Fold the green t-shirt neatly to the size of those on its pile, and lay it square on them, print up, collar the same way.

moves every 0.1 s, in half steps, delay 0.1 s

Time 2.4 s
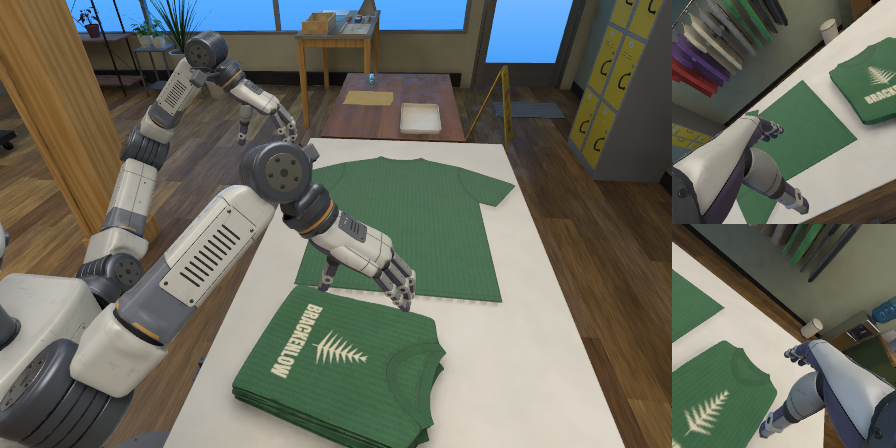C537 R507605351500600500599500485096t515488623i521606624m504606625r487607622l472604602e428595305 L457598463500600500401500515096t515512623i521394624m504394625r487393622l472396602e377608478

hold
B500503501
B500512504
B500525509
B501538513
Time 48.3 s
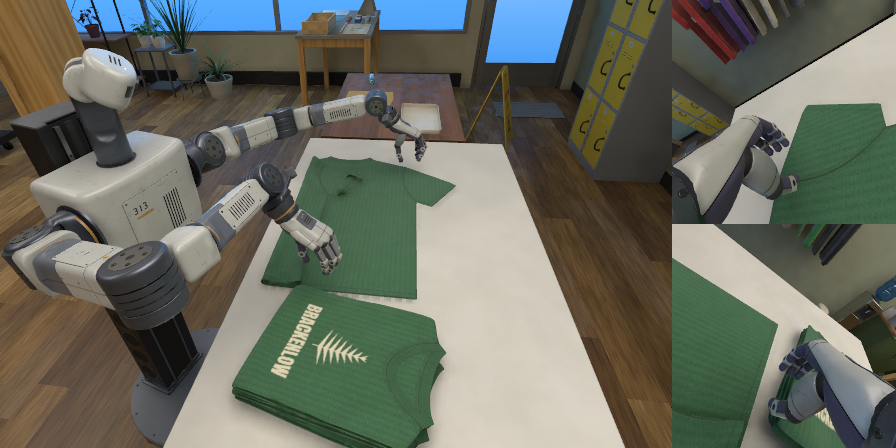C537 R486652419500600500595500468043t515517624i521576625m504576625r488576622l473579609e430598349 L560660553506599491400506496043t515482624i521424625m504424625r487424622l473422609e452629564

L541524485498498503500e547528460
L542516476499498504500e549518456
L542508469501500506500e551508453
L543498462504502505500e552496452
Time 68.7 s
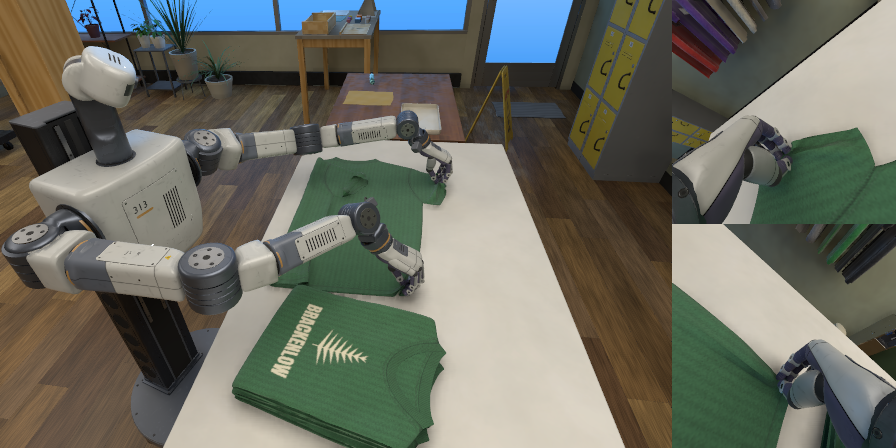C537 R536672418501600500599499485000t513547621i520556625m504557625r488552622l472554609e443619373 L580670532504600500400504507000t516455621i521441624m504444623r488444622l472443609e473635543

R494490501500500497500 L489478502r500501500
R493492503498500496500 L486478502
R493492503499500494500 L486480502500502500500
R494492501 L487482501
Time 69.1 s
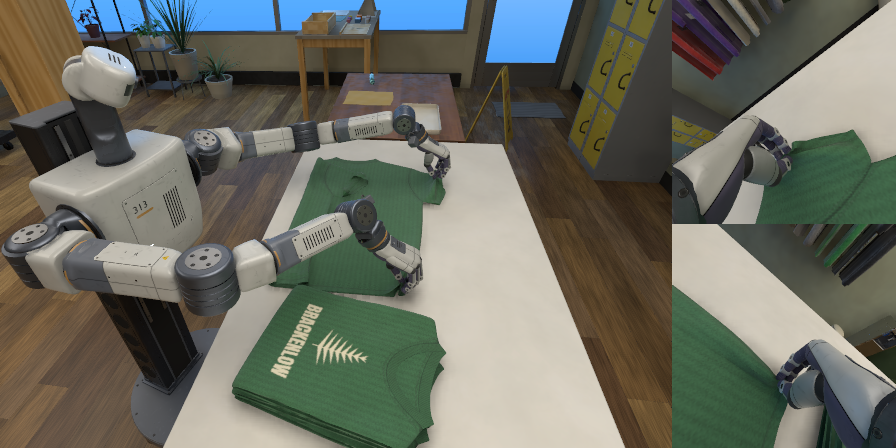C537 R535670418504600499599496485000t513547621i520556625m504557625r488552622l472554609e442618371 L578666533506600500400506506000t516455621i521441624m504444623r488445622l472443609e471634546

R494494501500500497500 L489486502
R494496501500500497500 L489488502498502499500
hold
hold
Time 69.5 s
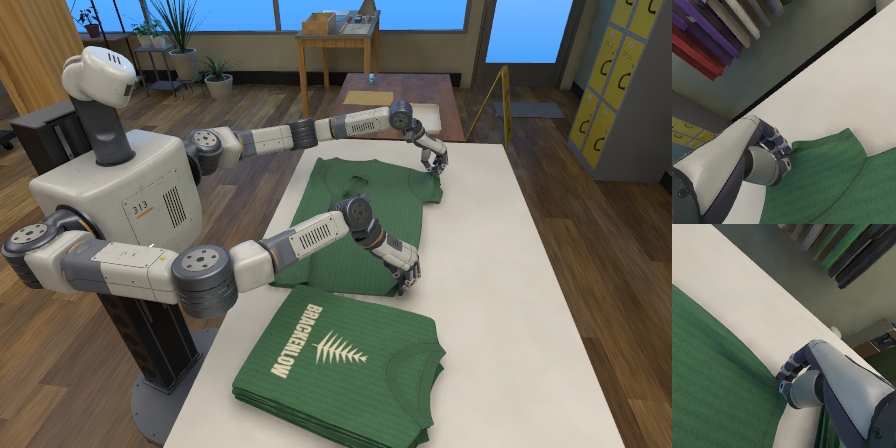C537 R533669419506600499599494485000t513547621i520556625m504557625r488552622l472554609e442617369 L575663533506600500400506508000t516455621i521441624m504444623r488445622l472443609e469633549

hold
hold
R498496499500500497500 L494490501501500498500
R496494499 L489480502
R493492500499500494500 L483472503501500496500
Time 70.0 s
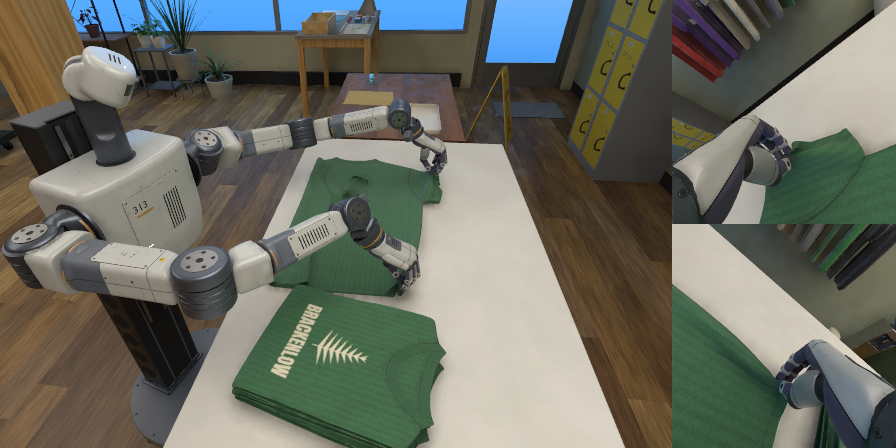C537 R533668419507600499599493485000t513547621i520556625m504557625r488552622l472554609e442617368 L575662533506600500401506508000t516455621i521441624m504444623r488445622l472443609e468633549

R492492501499500494500 L482470501
R492490501499500494500 L479468505499502494500
R492490501499500494500 L476468502
R489490502499500492500 L472468504499502494500
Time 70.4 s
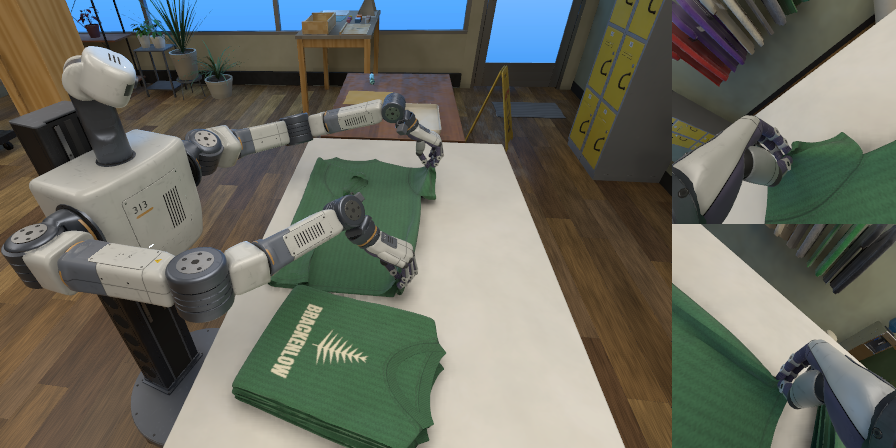C537 R532666419511599498598489485000t513547621i520556625m504557625r488552622l472554609e441616366 L571656534510600500401510509000t516455621i521441624m504444623r488445622l472443609e465631553

R489492502499500492500 L469468505499504494500
R487492501499500492500e496506485 L466468505499504494500
R486492502499500492500e495506484 L464470506499504494500
R484494501499500492500e496508485 L461472506497502493500
